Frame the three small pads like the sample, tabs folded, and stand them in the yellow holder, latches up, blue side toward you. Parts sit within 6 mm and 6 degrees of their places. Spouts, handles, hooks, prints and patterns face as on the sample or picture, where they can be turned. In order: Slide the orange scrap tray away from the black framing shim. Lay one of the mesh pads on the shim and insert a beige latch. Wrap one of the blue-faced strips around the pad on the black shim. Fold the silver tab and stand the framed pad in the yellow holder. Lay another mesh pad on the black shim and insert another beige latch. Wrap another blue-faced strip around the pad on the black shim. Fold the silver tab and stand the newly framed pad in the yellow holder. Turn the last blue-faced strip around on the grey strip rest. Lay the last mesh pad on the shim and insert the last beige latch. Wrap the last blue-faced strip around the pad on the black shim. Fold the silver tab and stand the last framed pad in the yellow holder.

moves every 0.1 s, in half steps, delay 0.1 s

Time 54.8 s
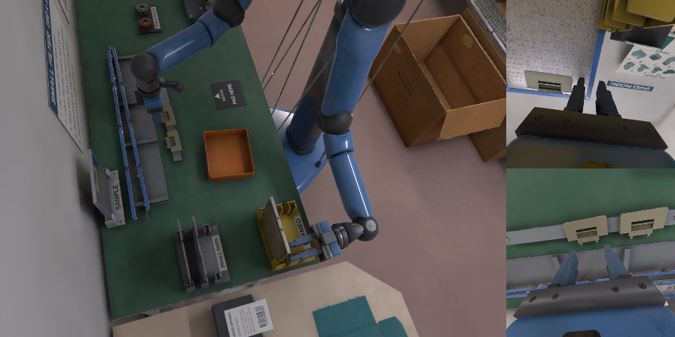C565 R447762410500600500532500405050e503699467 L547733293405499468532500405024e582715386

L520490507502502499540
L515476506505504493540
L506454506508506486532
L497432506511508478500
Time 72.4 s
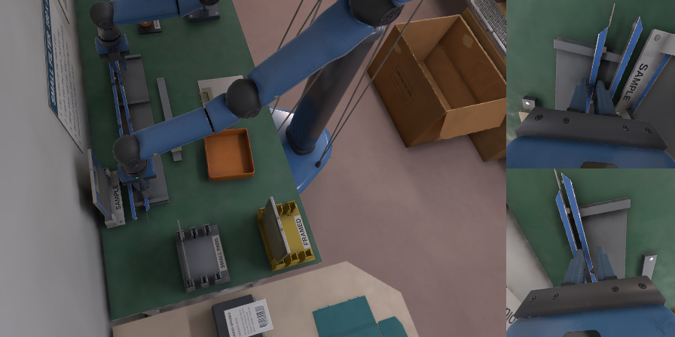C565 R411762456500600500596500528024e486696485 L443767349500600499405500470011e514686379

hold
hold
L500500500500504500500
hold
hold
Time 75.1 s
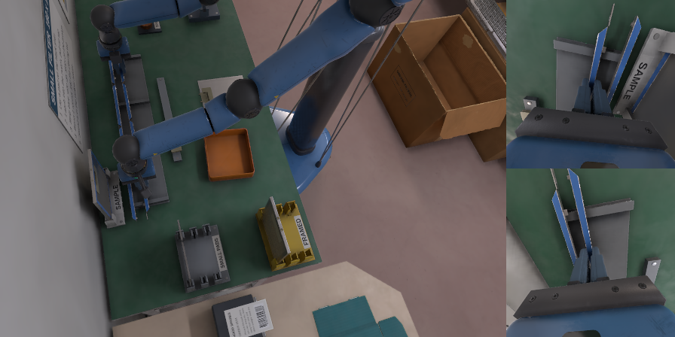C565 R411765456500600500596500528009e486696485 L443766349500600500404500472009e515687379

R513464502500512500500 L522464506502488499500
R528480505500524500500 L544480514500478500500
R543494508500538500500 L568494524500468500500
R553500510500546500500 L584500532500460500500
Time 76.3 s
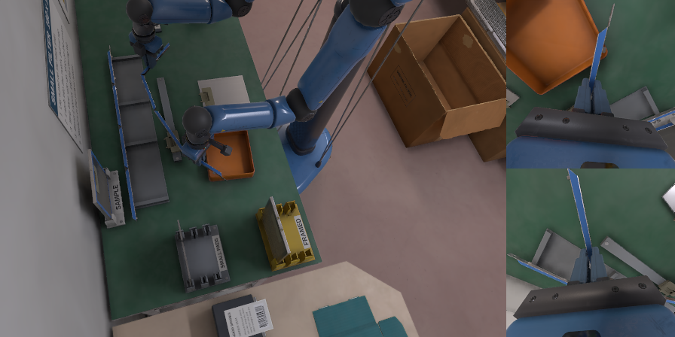C565 R440757458500600500586500449009e511711492 L487758370500600500450499413009e561715398

R557500496500544500500 L584500561502452499500
R555500497500538500500 L581502565502452499500
R555502500500532500500 L578502567502452499500
R553502501499528498500 L571500571502452499500
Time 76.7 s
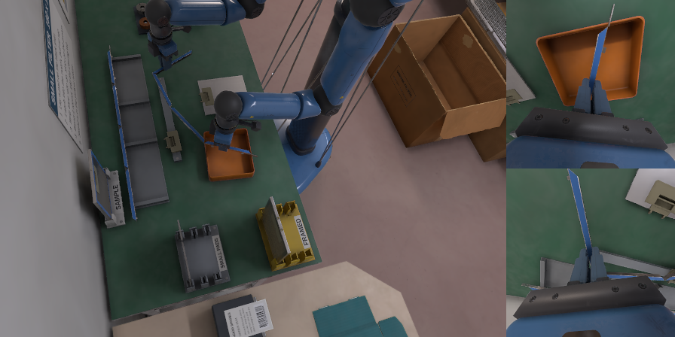C565 R453757457500600500565501424009e521714495 L506758383499600500485500401009e581716406

R549500503500526500500 L562500576502452499500
R545500503500524500500 L552500579502452499500
R542500502500522500500 L546502580502452499500
R539500501500522500500 L537502580502452499500
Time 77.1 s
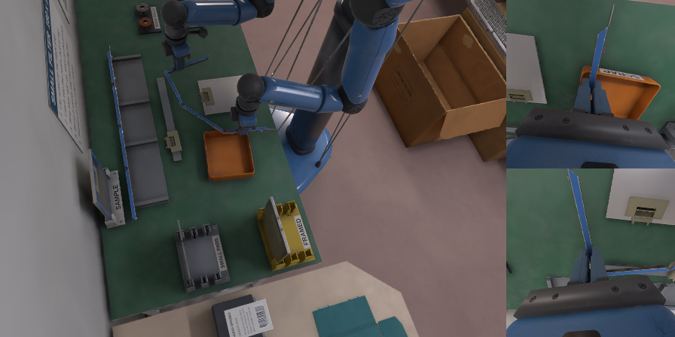C565 R464757458500600500548500413009e530716499 L520758400500600499521500402009e599714406

R538504498498520501500 L528504576502454499500
R530518497498516501500 L518518566502460499500
R524534498500512500500 L511536553503466501500
R515548499500510500500 L505548534502476499500
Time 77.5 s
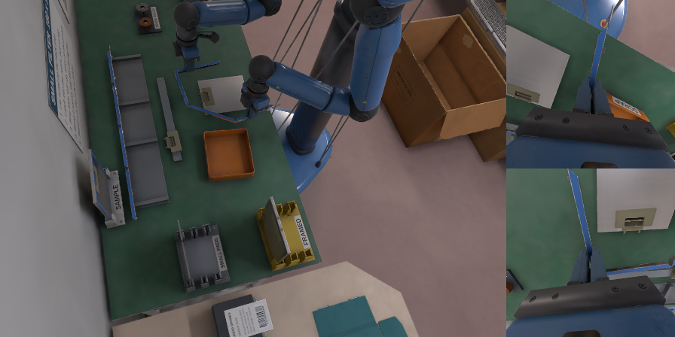C565 R472759458500600500535500406009e536716503 L527759416500600499553499415009e604712398

R509552500 L503554519502486499500
R504542500 L502544508
R502528499 L502530504
R500512500 L501516502
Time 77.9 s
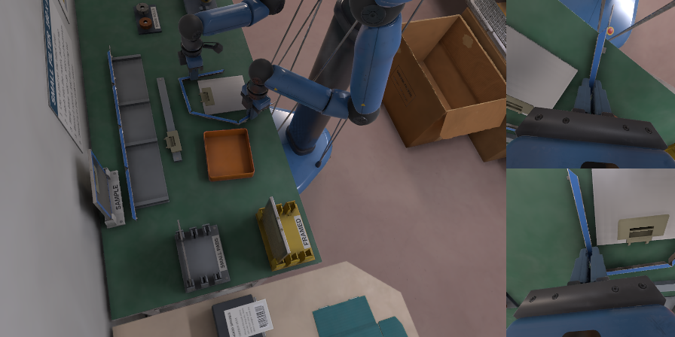C565 R475769458500600500532500405009e539716505 L528770421500600500563500422009e604712396

hold
hold
R512502498498504501500 L510502506500492500500
R528502496498506501500 L520500512500484500500
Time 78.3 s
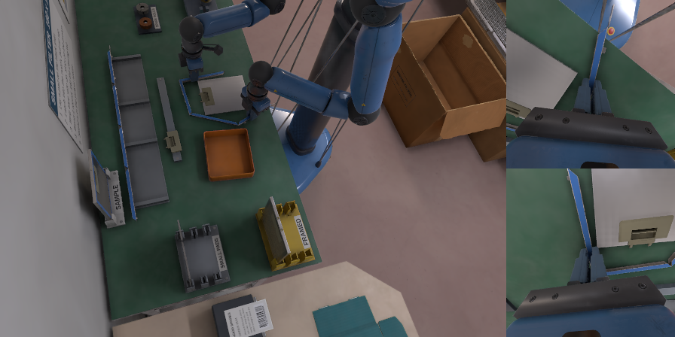C565 R475770458500600500532500405009e539716505 L528771421500600500563500422009e604712395

R538502498500508500500 L524500519500480500500
R538502499500510500500 L523500522500476500500
R537502500500510500500 L518500520500474500500
R532502501500512500500 L512500521502474499500
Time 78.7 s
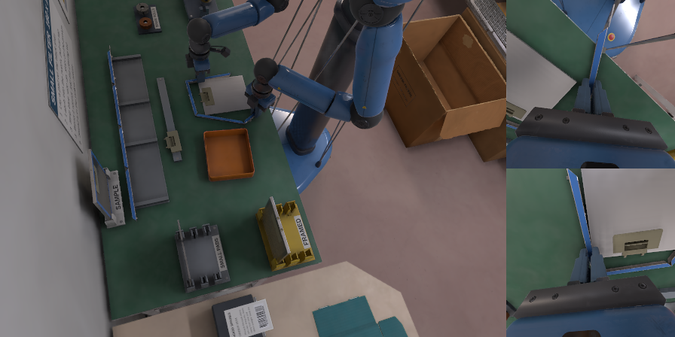C565 R482770457500600500529500404009e543716508 L533771425500600500573500432009e606711391

R529502503 L508500523502476499500
R524502503499506498500 L509500525502476499500
R523502505 L510500526502478499500
R522502506500504500500 L510500526502480499500
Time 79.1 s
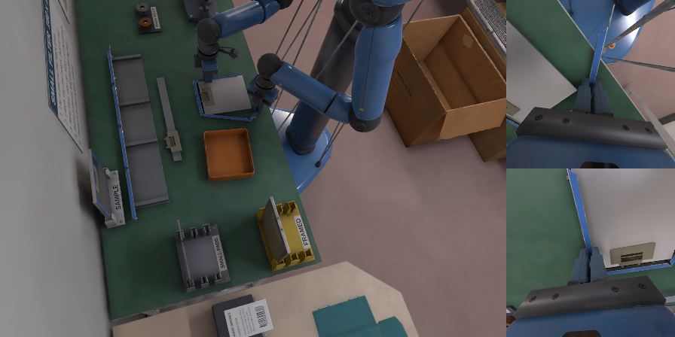C565 R488770457500600500524500403009e547716512 L535771429500600500584500446009e604711389

R514502504 L504500528502478499500
R505502502 L494500531502476499500
L489500534502476499500
L485500535502476499500
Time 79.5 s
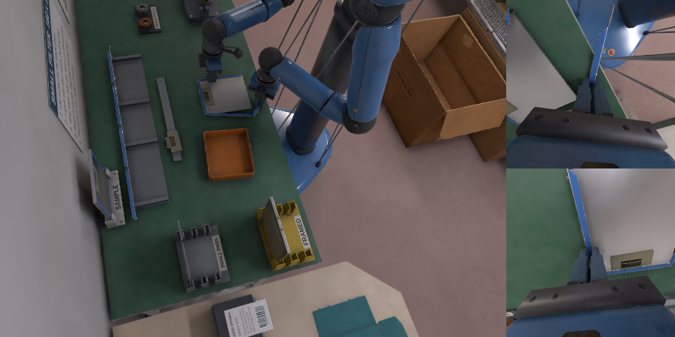C565 R491770458500600500523500403009e548716514 L535771436500600499592500461009e599712388

L484500534502476499500
L485500531502478499500
L486500528502482499500
L487500526502484499500
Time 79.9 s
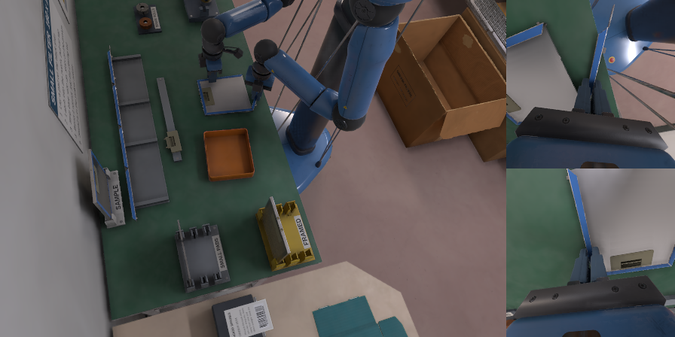C565 R491770458500600500524500403009e548716514 L532771443500600499597500477009e593714391

L493500515502490499500
hold
hold
R501502497499506498510 L497500506503502501510
hold
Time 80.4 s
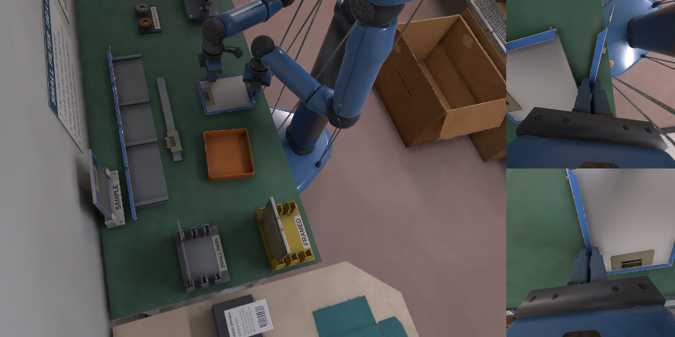C565 R491770458499600501525501403009e548716514 L531771446501600499599499485009e590715393

hold
hold
hold
hold
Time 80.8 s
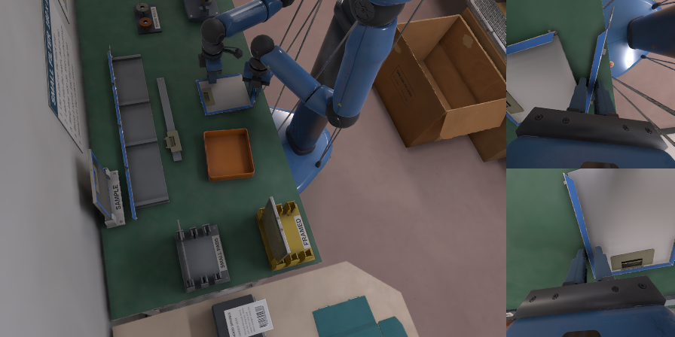C565 R491771458500600500523500403019e548716513 L530771446500600500599500485019e590715394

R500498500500502500500 L499498498
R501484502 L499484498
R501472502500498500500 L499470498500500500505
R505478509500492500500 L494478489500506500500
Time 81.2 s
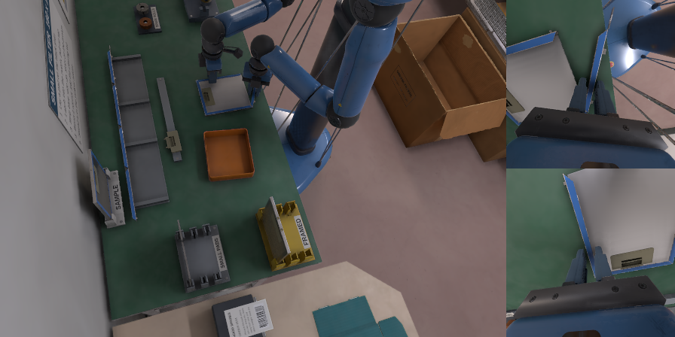C565 R491769458500600500522500402019e548716514 L530770446500600500599500484019e590715394

R511490517500482500500 L488492477500514500500
R519496531501468502500 L477498462500526500500
R528498542503456501540 L466498450498536501500
R537498546503448501540 L455498447498546501500
